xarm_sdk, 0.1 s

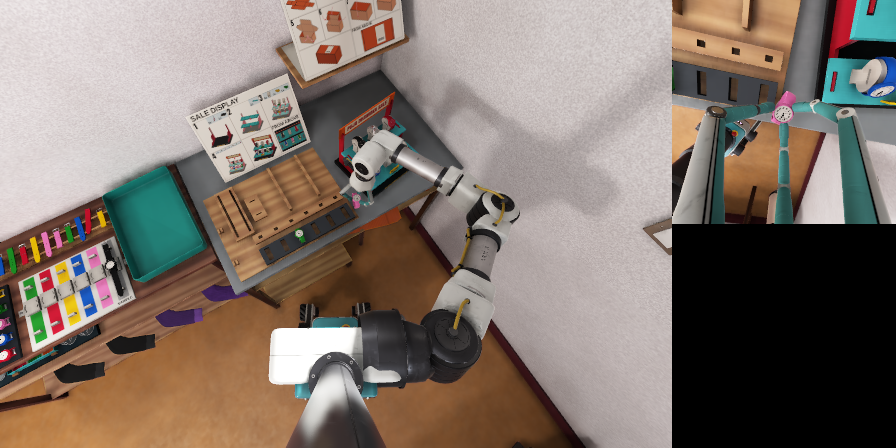R 543 -92 112, 8 5 -100, 19 -98 -4, 29, tips 0 -22 199, 18 11 199, -18 10 199. Base. Camera 37 -6 1154, 36 0 -93, -2 -100 0
arm.set_servo_cartesian([542.6, -91.8, 112.0, -177.9, -4.8, 10.9])
arm.set_gripper_position(143)
arm.move_thumb(0.0, -21.8, 198.7)
arm.move_index(17.5, 10.6, 198.9)
arm.move_middle(-18.1, 10.5, 198.7)
base.move(0.0, 0.0, 0.0)

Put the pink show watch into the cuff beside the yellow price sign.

arm.set_servo_cartesian([568.6, -148.4, 135.7, -171.8, -7.0, -11.4])
arm.set_gripper_position(70)
arm.move_thumb(0.0, -12.6, 196.4)
arm.move_index(7.0, 2.8, 194.8)
arm.move_middle(-7.5, 3.0, 194.7)
base.move(-0.1, 0.1, 0.0)
